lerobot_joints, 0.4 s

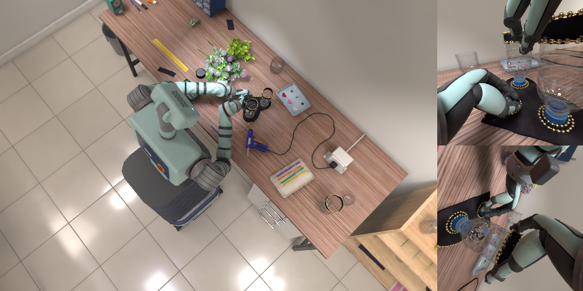R joints 29 -4 -33 99 -6 -87 -3, 533 -33 121, 57 -59 -57, 67 74 -8, 81, tips 13 -10 103, 17 88 105, 3 89 105. L joints 39 23 -41 72 58 -24 40, 580 14 25, 7 -71 -70, -98 9 -19, 3, tips 12 -31 104, 17 -48 106, 3 -45 104. Torso joints 242. Base. Camera -136 -498 1753, 22 24 -95, 75 -66 1
{"right_j1.pos": 29.1, "right_j2.pos": -3.8, "right_j3.pos": -32.6, "right_j4.pos": 99.1, "right_j5.pos": -5.9, "right_j6.pos": -87.0, "right_j7.pos": -3.3, "right_grip.pos": 100, "right_thumb_x.pos": 13.2, "right_thumb_y.pos": -9.8, "right_thumb_z.pos": 103.2, "right_index_x.pos": 17.5, "right_index_y.pos": 87.5, "right_index_z.pos": 104.8, "right_middle_x.pos": 3.1, "right_middle_y.pos": 88.9, "right_middle_z.pos": 105.4, "left_j1.pos": 39.2, "left_j2.pos": 23.0, "left_j3.pos": -40.9, "left_j4.pos": 72.1, "left_j5.pos": 58.0, "left_j6.pos": -24.0, "left_j7.pos": 40.4, "left_grip.pos": 3, "left_thumb_x.pos": 12.4, "left_thumb_y.pos": -31.2, "left_thumb_z.pos": 104.2, "left_index_x.pos": 17.4, "left_index_y.pos": -47.7, "left_index_z.pos": 105.8, "left_middle_x.pos": 2.9, "left_middle_y.pos": -45.4, "left_middle_z.pos": 103.9, "t1.pos": 241.8, "forward.pos": 0.0, "left.pos": 0.0, "turn_left.pos": 0.0}

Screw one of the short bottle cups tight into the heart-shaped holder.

{"right_j1.pos": 36.4, "right_j2.pos": -5.0, "right_j3.pos": -21.3, "right_j4.pos": 98.3, "right_j5.pos": 20.0, "right_j6.pos": -103.9, "right_j7.pos": 14.7, "right_grip.pos": 100, "right_thumb_x.pos": 13.3, "right_thumb_y.pos": -10.7, "right_thumb_z.pos": 103.6, "right_index_x.pos": 17.4, "right_index_y.pos": 88.1, "right_index_z.pos": 104.5, "right_middle_x.pos": 3.2, "right_middle_y.pos": 88.7, "right_middle_z.pos": 105.4, "left_j1.pos": 39.2, "left_j2.pos": 23.0, "left_j3.pos": -41.0, "left_j4.pos": 72.0, "left_j5.pos": 58.0, "left_j6.pos": -24.2, "left_j7.pos": 40.4, "left_grip.pos": 4, "left_thumb_x.pos": 12.5, "left_thumb_y.pos": -31.5, "left_thumb_z.pos": 104.2, "left_index_x.pos": 17.4, "left_index_y.pos": -47.7, "left_index_z.pos": 105.8, "left_middle_x.pos": 3.0, "left_middle_y.pos": -45.1, "left_middle_z.pos": 104.9, "t1.pos": 241.4, "forward.pos": 0.0, "left.pos": 0.2, "turn_left.pos": 0.0}
